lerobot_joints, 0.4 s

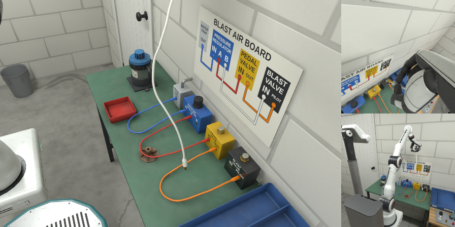R joints 1 20 35 -61 115 19, 670 -75 637, 21 16 -96, 48 -87 -4, 0, tips 25 53 154, 27 78 157, 9 64 90, -14 61 80, -31 59 73. Torso joints 513. Base. Camera 353 -635 796, 33 66 -67, 90 -44 1
{"j1.pos": 1.2, "j2.pos": 19.9, "j3.pos": 35.2, "j4.pos": -61.0, "j5.pos": 115.3, "j6.pos": 19.1, "grip.pos": 0, "thumb_x.pos": 25.0, "thumb_y.pos": 53.0, "thumb_z.pos": 154.4, "index_x.pos": 27.3, "index_y.pos": 78.0, "index_z.pos": 157.1, "middle_x.pos": 9.2, "middle_y.pos": 63.7, "middle_z.pos": 90.1, "ring_x.pos": -14.0, "ring_y.pos": 61.1, "ring_z.pos": 79.9, "little_x.pos": -31.1, "little_y.pos": 58.7, "little_z.pos": 72.8, "t1.pos": 512.8, "forward.pos": 0.0, "left.pos": 0.0, "turn_left.pos": 0.0}

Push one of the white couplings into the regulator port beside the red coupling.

{"j1.pos": 1.5, "j2.pos": 14.3, "j3.pos": 53.3, "j4.pos": -63.4, "j5.pos": 107.4, "j6.pos": 41.4, "grip.pos": 0, "thumb_x.pos": 27.7, "thumb_y.pos": 72.9, "thumb_z.pos": 143.4, "index_x.pos": 30.0, "index_y.pos": 58.2, "index_z.pos": 144.0, "middle_x.pos": 9.2, "middle_y.pos": 63.7, "middle_z.pos": 90.0, "ring_x.pos": -14.1, "ring_y.pos": 61.4, "ring_z.pos": 79.4, "little_x.pos": -30.1, "little_y.pos": 58.7, "little_z.pos": 73.7, "t1.pos": 512.8, "forward.pos": 0.0, "left.pos": 0.0, "turn_left.pos": 0.0}
